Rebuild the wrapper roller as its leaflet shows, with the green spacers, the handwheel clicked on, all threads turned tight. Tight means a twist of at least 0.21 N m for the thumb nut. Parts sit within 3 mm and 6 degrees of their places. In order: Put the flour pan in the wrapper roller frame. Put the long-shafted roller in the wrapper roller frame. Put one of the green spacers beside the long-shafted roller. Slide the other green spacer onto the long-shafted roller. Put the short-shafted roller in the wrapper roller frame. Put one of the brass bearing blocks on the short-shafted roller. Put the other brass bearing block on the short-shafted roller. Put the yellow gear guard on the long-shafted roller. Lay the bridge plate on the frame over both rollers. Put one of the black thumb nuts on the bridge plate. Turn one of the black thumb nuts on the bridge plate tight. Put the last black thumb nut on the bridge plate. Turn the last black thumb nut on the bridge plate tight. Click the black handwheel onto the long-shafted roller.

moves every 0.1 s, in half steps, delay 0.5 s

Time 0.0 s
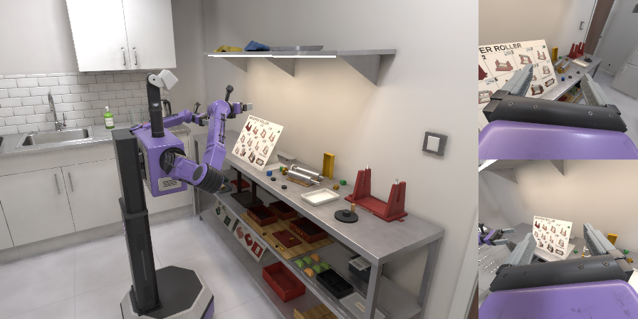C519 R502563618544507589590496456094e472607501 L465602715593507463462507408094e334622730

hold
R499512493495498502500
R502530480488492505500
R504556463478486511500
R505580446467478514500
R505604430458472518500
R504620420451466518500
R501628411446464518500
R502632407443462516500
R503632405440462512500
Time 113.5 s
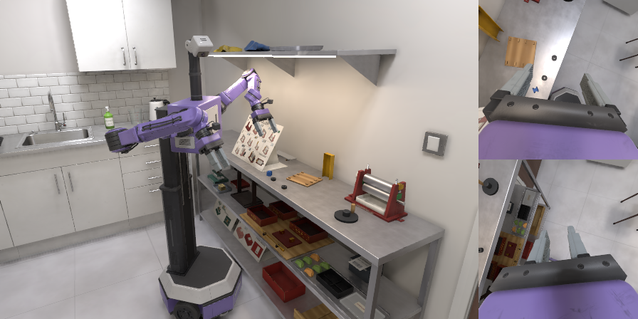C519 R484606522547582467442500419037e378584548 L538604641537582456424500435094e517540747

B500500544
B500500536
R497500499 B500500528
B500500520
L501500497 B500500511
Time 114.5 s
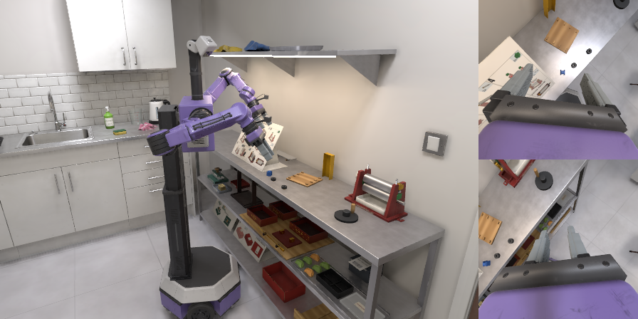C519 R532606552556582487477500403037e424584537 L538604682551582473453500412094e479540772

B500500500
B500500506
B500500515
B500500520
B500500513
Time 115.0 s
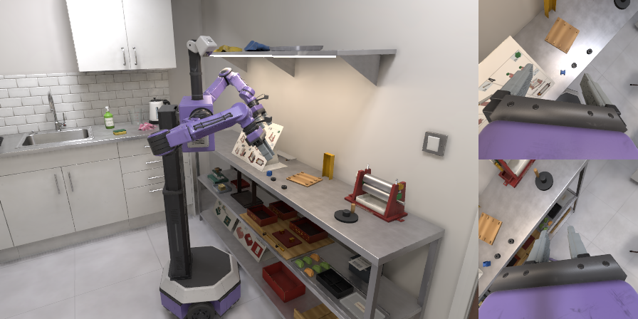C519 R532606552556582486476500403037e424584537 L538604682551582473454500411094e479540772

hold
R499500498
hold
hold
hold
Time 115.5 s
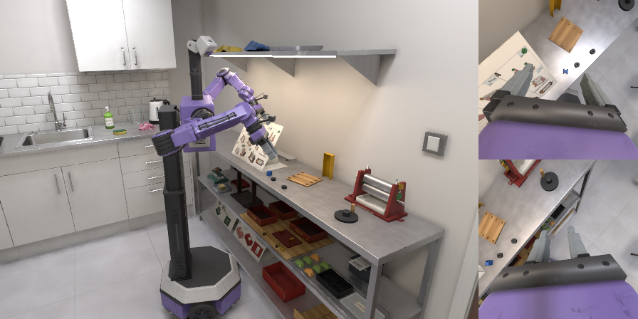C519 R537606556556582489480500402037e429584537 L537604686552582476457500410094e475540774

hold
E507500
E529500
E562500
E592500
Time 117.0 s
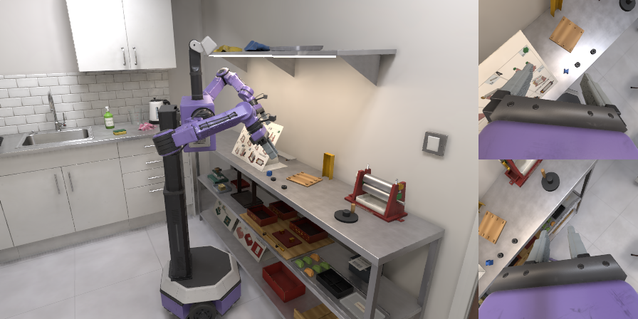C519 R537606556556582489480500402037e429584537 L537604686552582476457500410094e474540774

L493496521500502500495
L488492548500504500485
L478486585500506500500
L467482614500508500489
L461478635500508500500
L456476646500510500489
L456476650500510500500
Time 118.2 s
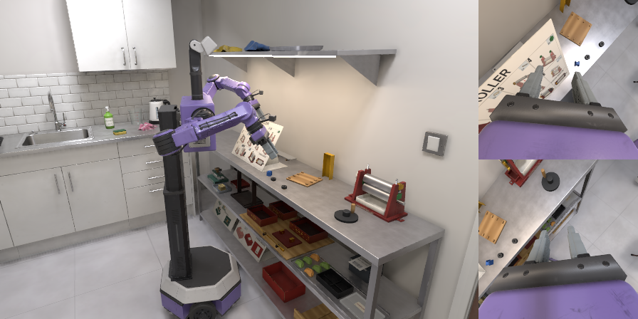C519 R537606556556582489480500402037e429584537 L531600709551582473453500412057e454553791

L448492657502512502500
L446496658502512502500
L446502658502512502500
L444506658502512502497
L444506658502514502500
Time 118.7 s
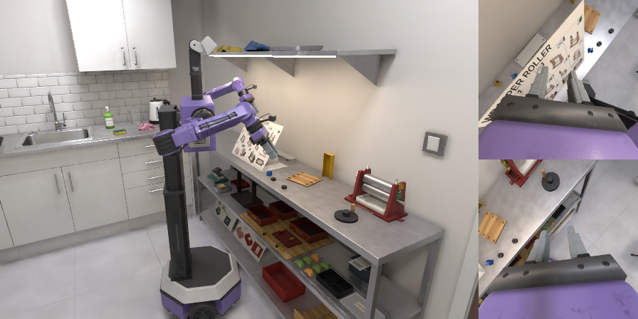C519 R537606556556582489480500402037e429584537 L523595739549581469446500416039e431583797

L444508658502514502500
L448516659502514500500
L459530655502512500500
L483560637504510499500
L510592615505506497500
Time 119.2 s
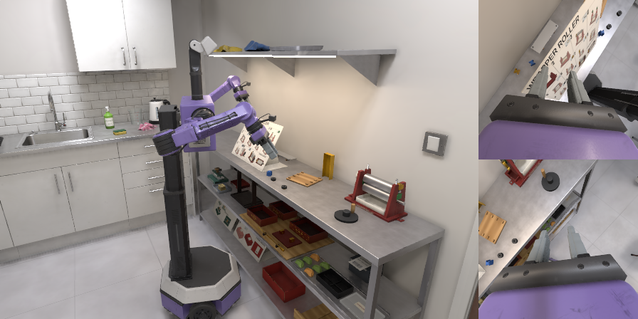C519 R537606556556582489480500402037e429584537 L513594770546581465439500421036e420599793

L540620582507504495500
L560636556509500496500
L570642535509500494500
L575642524509498494500
L576636516508498493500
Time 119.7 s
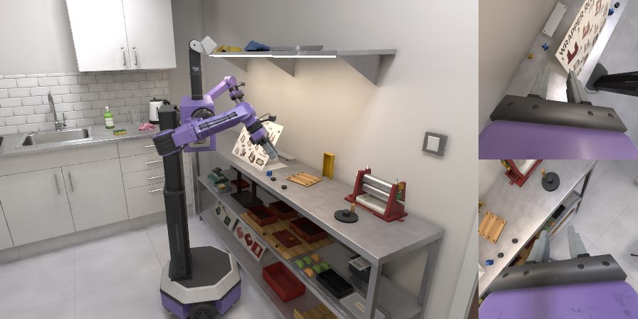C519 R537606556556582489480500402037e429584537 L504598800543581461432501427036e416597792

L576630508507496495500
L576620500505498495500
L573608491e549460519
L566590488e555432522
L554574485e561400521
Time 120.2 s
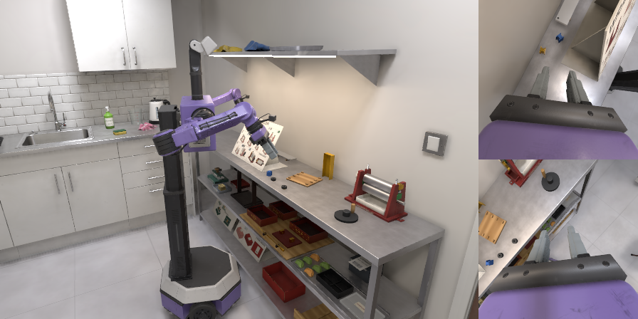C519 R537606556556582489480500402037e429584537 L515624812544582463430506429036e419598793

L545560489e580374517
L540554494504496499500e589380505
L538552494
L532542495
hold
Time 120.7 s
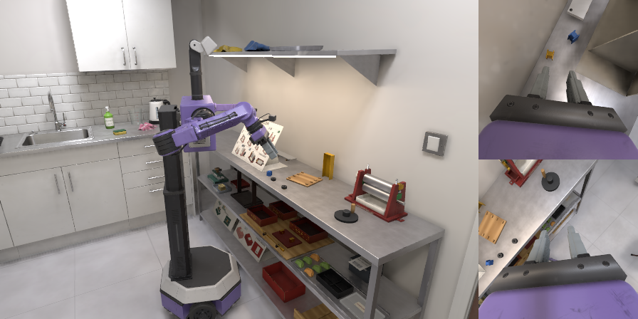C519 R537606556556582489480500402037e429584537 L530647810546581464430509429036e428593796

L511510498
L504502499
hold
hold
L513510499500498500500
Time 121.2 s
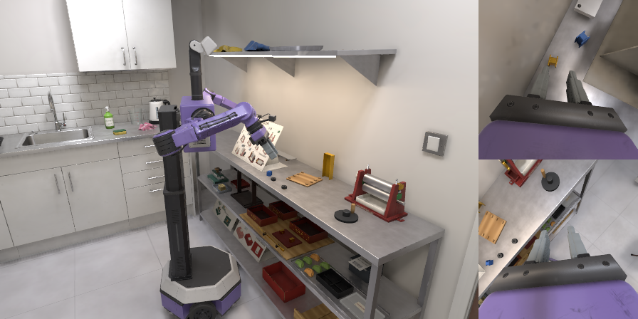C519 R537606556556582489480500402037e429584537 L538658808547582466431510428036e443574798

L525522499
L533532499
L533536497
L526538493
L518536494
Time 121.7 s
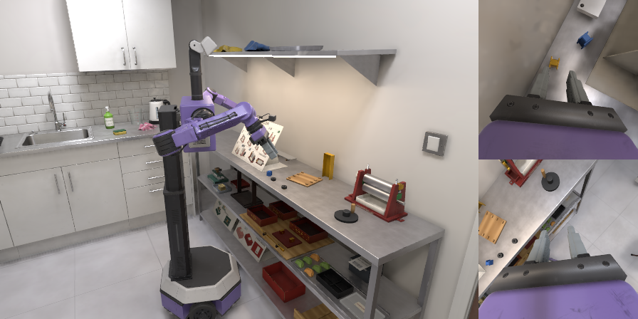C519 R537606556556582489480500402037e429584537 L539659808547582467431511428036e446573797

L512534492e515520497
L509530494e511522498
L505522497
hold
hold
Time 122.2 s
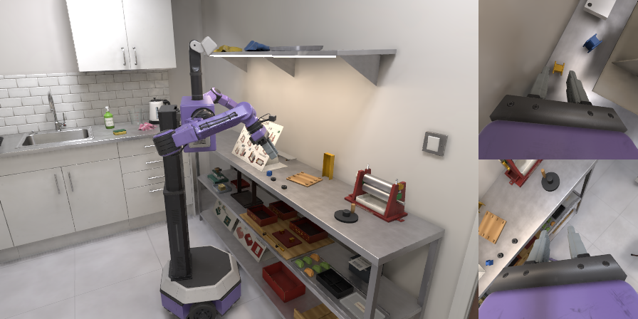C519 R537606556556582489480500402037e429584537 L544664807547582467432510428036e454574796

hold
hold
L500500498500498500464
hold
hold
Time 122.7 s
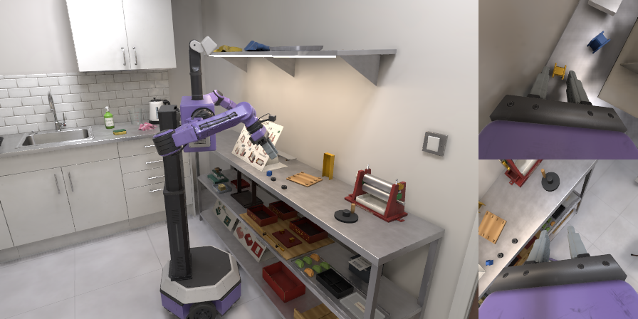C519 R537606556556582489480500402037e429584537 L546670806547582467432510428036e457578796

hold
L496492501
L490478500
L484464499
L480456496
L482462496
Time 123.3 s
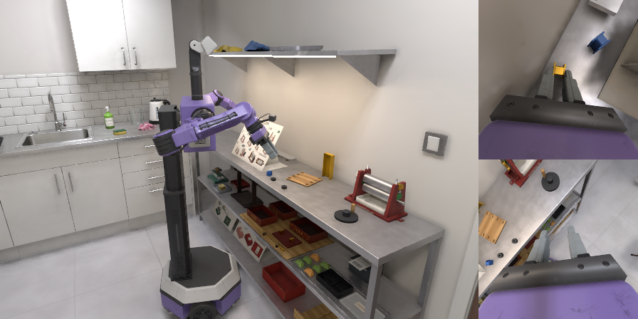C519 R537606556556582489480500402037e429584537 L546670806548581467432511427021e457578796

L490474498
L496488499
hold
hold
hold
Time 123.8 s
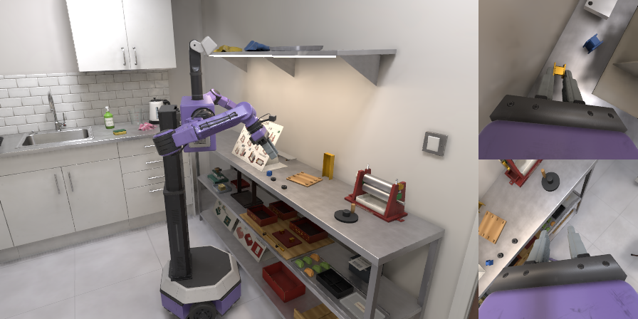C519 R537606556556582489480500402037e429584537 L544665806548582468433511427021e452576797

hold
hold
hold
L500498500
hold
hold
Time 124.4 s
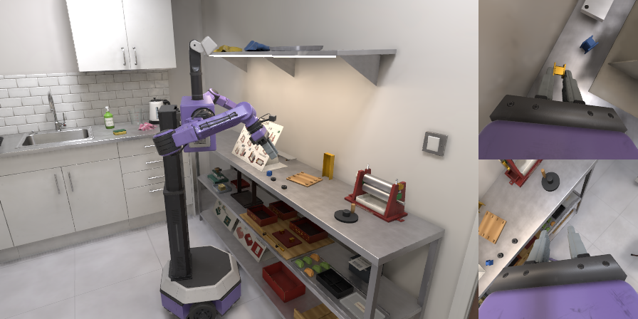C519 R537606556556582489480500402037e429584537 L543663806548582467432510427021e449575797

hold
L484482509
L468460518
L445432527
L430410530498500500500e376588498
L418392528496494499500
L412380528496486501500
L408368527497474503500
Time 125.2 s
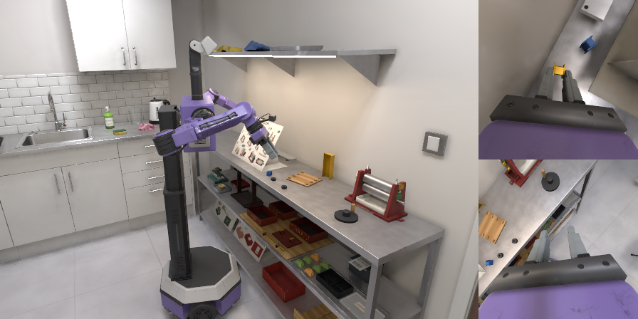C519 R537606556556582489480500402037e429584537 L543662806548582468432511427021e448575797

L408360519495466505500
L410354509494460507500
L414352502492458507500
L416350499492456507500
L422352492491452506500
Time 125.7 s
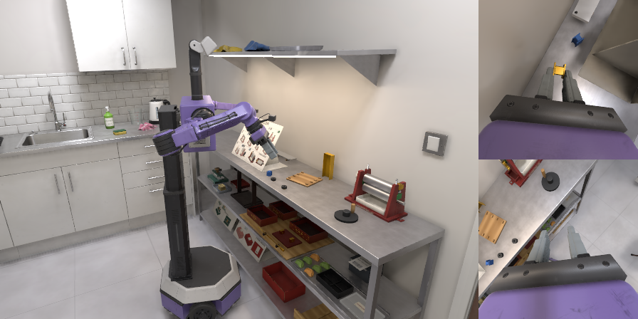C519 R537606556556582489480500402037e429584537 L530645811549580467434510426021e426591796

L434360472491442504500
L454372447493432505500
L485402415495424503500
L517434391495418503500
L541464374498416502500
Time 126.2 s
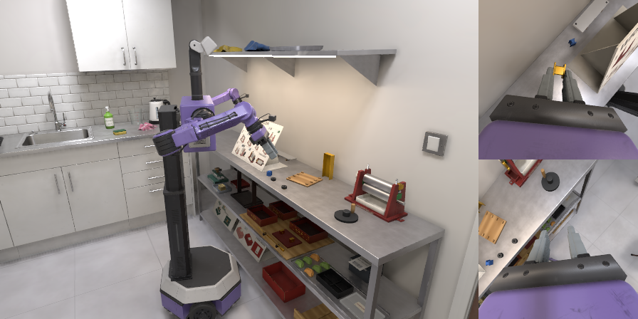C519 R537606556556582489480500402037e429584537 L513616813554581477455506411021e412600790

L556482365498416500500
L563492360498414498500
L563496358498414498500
L561496358500414498500
L560496355500414498500
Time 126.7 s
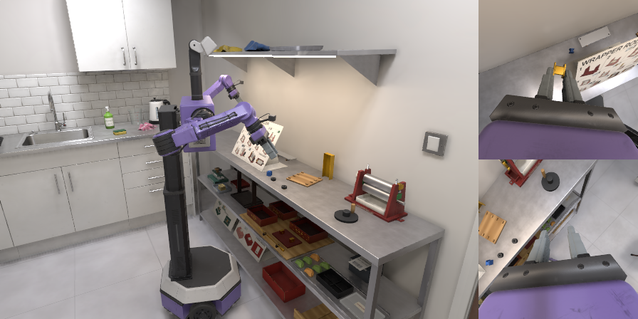C519 R537606556556582489480500402037e429584537 L506593802557582500499501400021e410600789

L560498355500414498500
L560498355500416498500
L557498359500420498500
L551498366500426498500
L541498386500438498500e637420396
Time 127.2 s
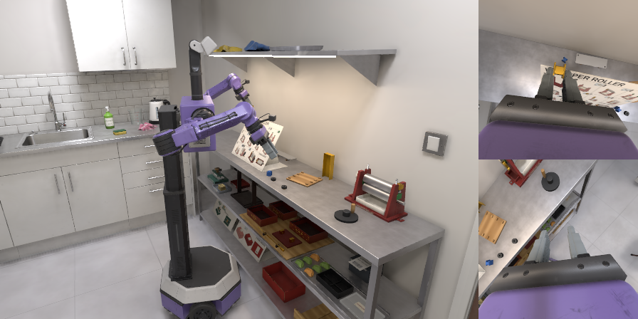C519 R537606556556582489480500402037e429584537 L517591775547583531554501416021e427583797

L529498412500452498500e595442412
L518500446e553464442
L507498475498486498500
hold
hold
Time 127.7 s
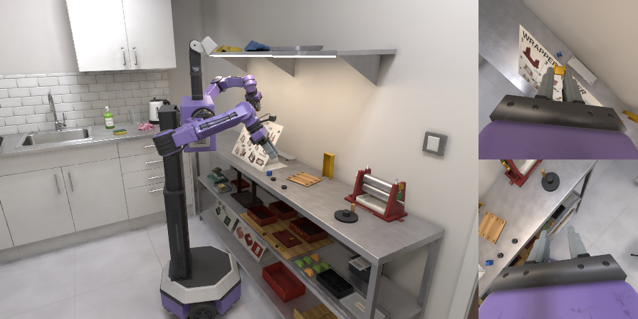C519 R537606556556582489480500402037e429584537 L529591748523582552591501459021e466552786

L500500500
hold
hold
B500500497
B500500491
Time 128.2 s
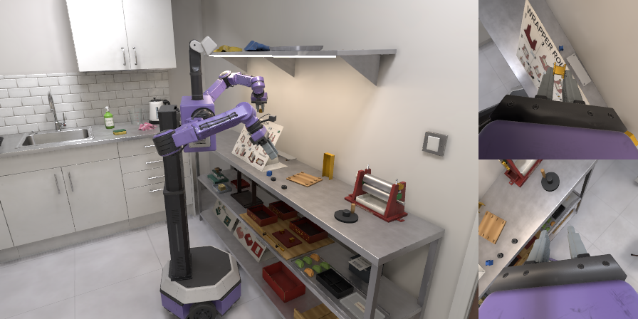C519 R537606556556582489480500402037e429584537 L532590736512582556598500479021e478544775

B500500482
B500500475
R498500498 L501498496 B500500468
B500500462
R498500498 B500500456
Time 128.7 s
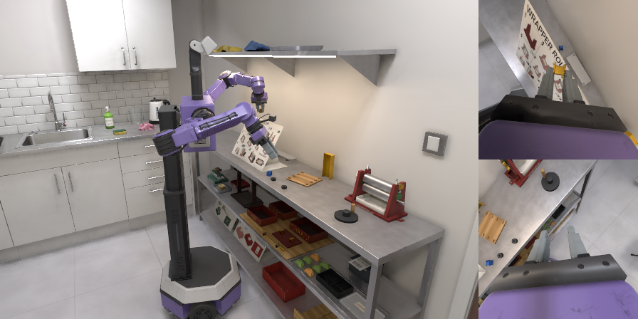C519 R537606556556582489480500402037e429584537 L533591736512582556598500479021e478544775

B500500451
L500500500 B500500445
R498500498 B500500439
L500500498 B500500434
B500500430
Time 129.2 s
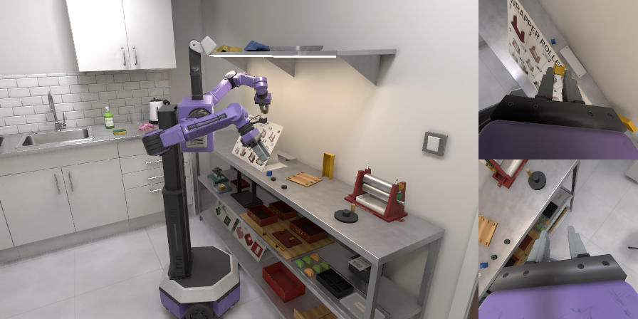C519 R526606546555582483470500405037e416584537 L540591725518582554595500469021e489544769

R498500500 B500500426
B500500423
B500500421
L500498500 B500500418
B500500416
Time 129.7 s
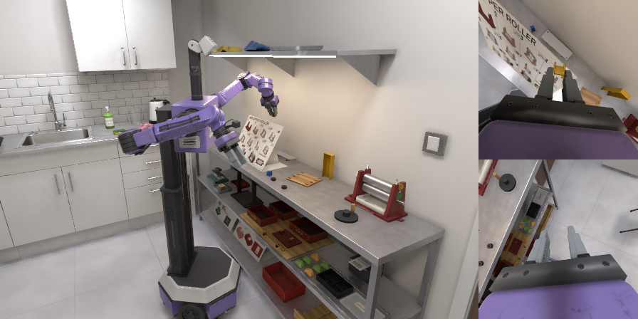C519 R499606528550582472450500413037e390584544 L551591701529582549586500449021e511544754

B500500415
B500500416
B500500416
B500500416
B500500417
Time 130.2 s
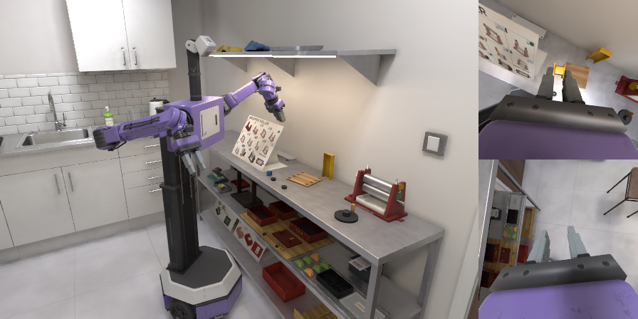C519 R457606514540582458427500431037e358584560 L557591664542582539568500427021e534544727

B500500420
B500500423
B500500426
B500500429
B500500434
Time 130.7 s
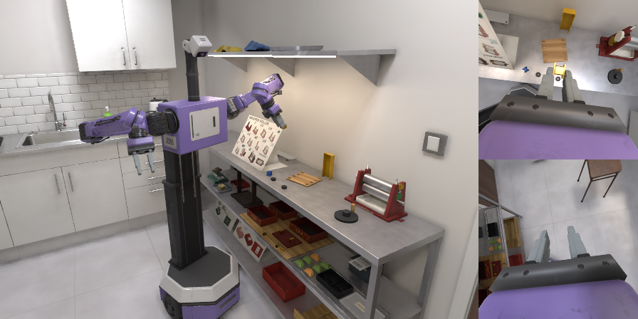C519 R409606513525582448410500457037e330584589 L551591624552582524542500409021e550544691

B500500439
B500500444
B500500449
L501500503 B500500456
B500500462
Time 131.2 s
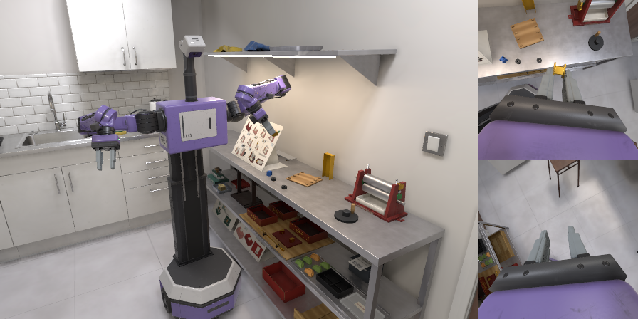C519 R368606526509582443401500485037e313584620 L536590592557582508514500401021e553544656

B500500468
R503500499 B500500475
B500500483
R503500497 L502500501 B500500490
R502498499 B501500497
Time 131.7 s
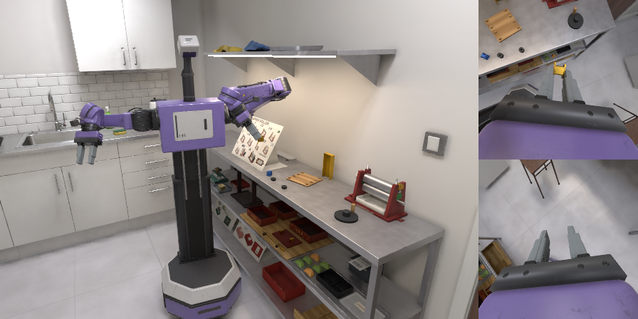C519 R342606541497582443400500505037e307584645 L519590572557582496494500400021e549544631

B508500508
L502500501 B520500522
R504502493 B533501537
L507506490502498501500 B545502550
R509504486 B554503559
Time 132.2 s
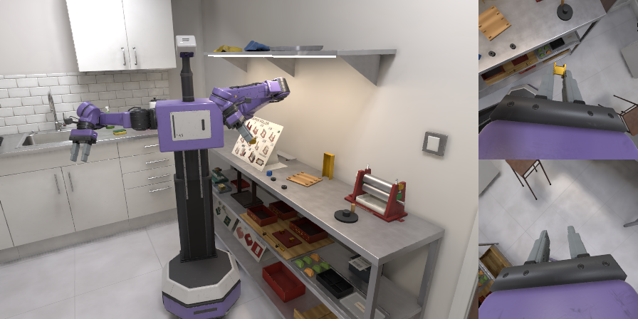C519 R332606549492582443401500514037e306584655 L511591565557582491485500401021e546544621

B560503564
B562504566
L503498504 B561504566
B557503561
B550502552
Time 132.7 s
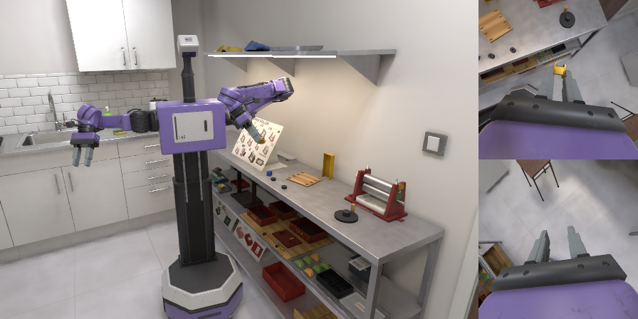C519 R347606528498582442400501504037e311584630 L523590562557582497495499400021e553544621

B540502543
B528501531
B514501515
R489496509 L489494507
hold
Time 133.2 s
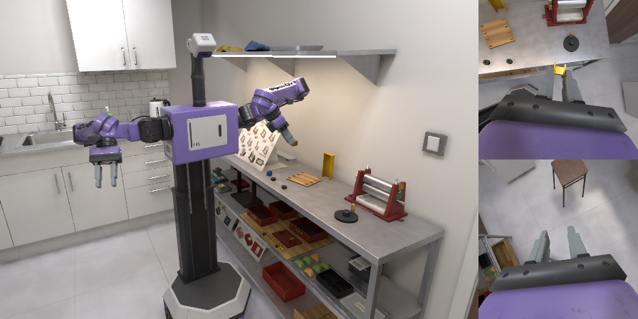C519 R393606480512582444402500480037e332584571 L557591555556582511520500402021e570544621

L493496502
hold
hold
L504502498
hold
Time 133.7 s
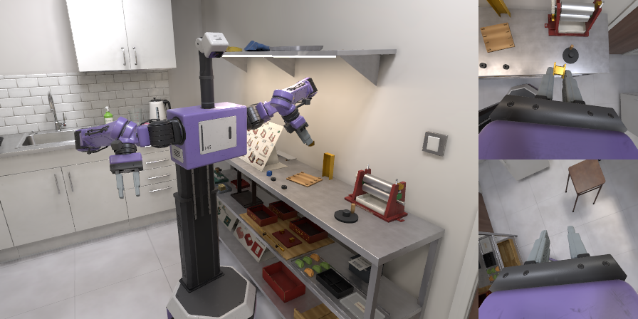C519 R415606465517582445404500471037e345584550 L570591556554582517529500404021e577544622

hold
hold
hold
hold
hold
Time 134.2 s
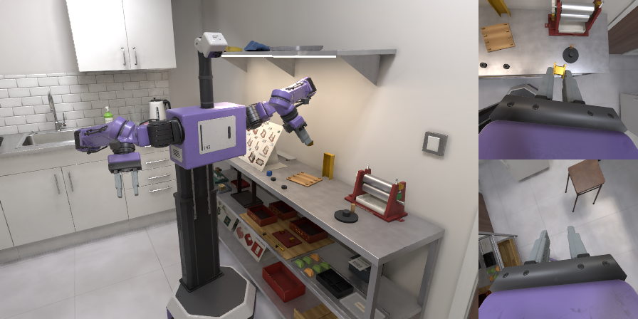C519 R414606465517582445404500471037e345584550 L570591556555582517529500404021e577544622

hold
L516506509500498500500 B500500500
L540516518
L572530530499496502500
L598542540497494503500
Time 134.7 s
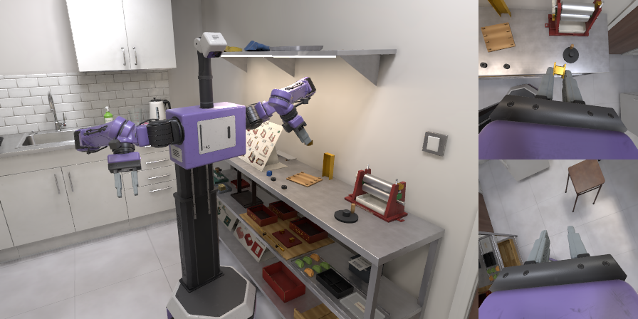C519 R414606465517582445404500471037e345584550 L569591556555582517529500404021e577544622

L619550549497492503500
L630554554497490503500
L633556557500490503500
L636556557500490503500
L638556558499490502500
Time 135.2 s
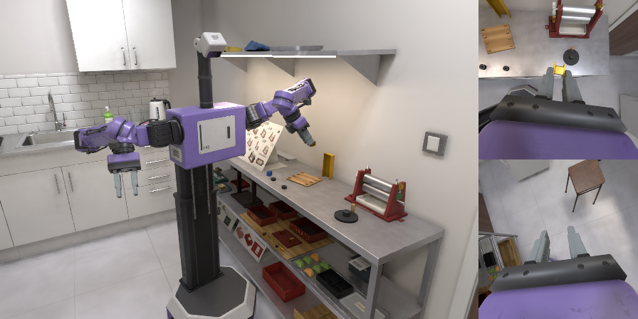C519 R413606465517582445404500471037e345584550 L574593558554582517530500405021e579546625

L639558559497490503500
L639558559497490503500
L640558558497490503500
L638558558499492502500
L635558555499492502500
